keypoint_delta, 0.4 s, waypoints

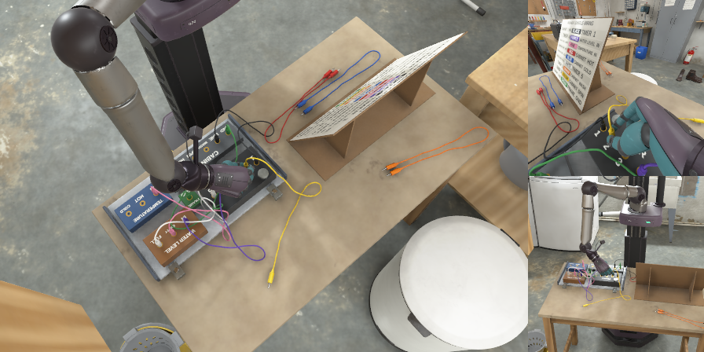R -101 1078 473, 22 81 55, 94 -2 -35, 2, tips 15 34 125, 16 56 126, 7 45 63, -10 43 56, -22 42 51. Base. Camera 1149, -5 92 38, 100 5 0

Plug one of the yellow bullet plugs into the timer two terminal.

R499499497504499498495500501t501511497i502489496m500500500r500500500l501500501 B500500500
